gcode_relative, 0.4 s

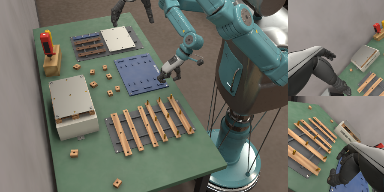R 423 -9 106, 0 -1 -100, 99 11 0, 21, tips 16 21 107, 17 70 106, 6 43 73. L 606 144 535, 7 0 -100, -100 0 -7, 96, tips 15 12 123, 21 -106 124, 4 -106 125. Base. Camera 732 961 1016, -14 -70 -70, -98 19 0

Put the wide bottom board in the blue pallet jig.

T1 G91 G1 X-15.9 Y75.6 Z-41.7 A0.0 B0.1 C1.3 S26.1
T1 M100 (thumb) 0.2 -9.0 1.2
T1 M100 (index) -1.3 9.7 3.4
T1 M100 (middle) 0.0 0.0 4.1
